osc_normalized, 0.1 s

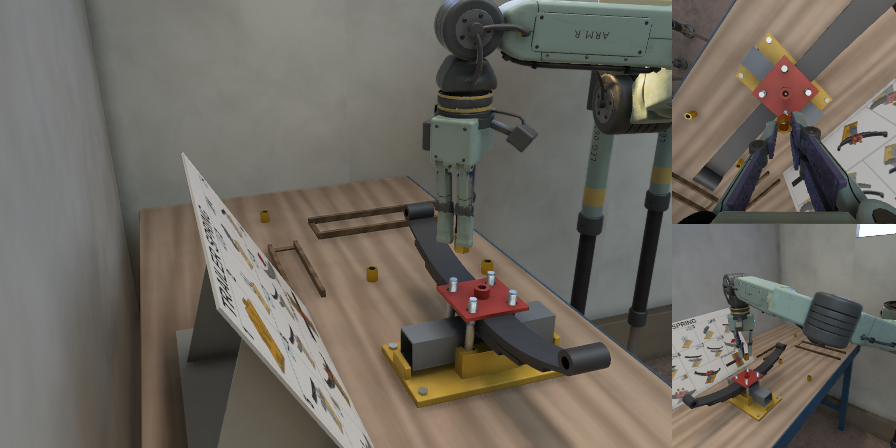R 740 114 191, 0 0 -100, 90 44 0, 17. Base. Camera 1268 666 515, -49 -78 -39, -84 54 -3

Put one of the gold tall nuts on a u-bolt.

[0.031, 0.069, -0.021, 0.004, -0.006, 0.092, 0.87, 0.000, 0.000, 0.000]
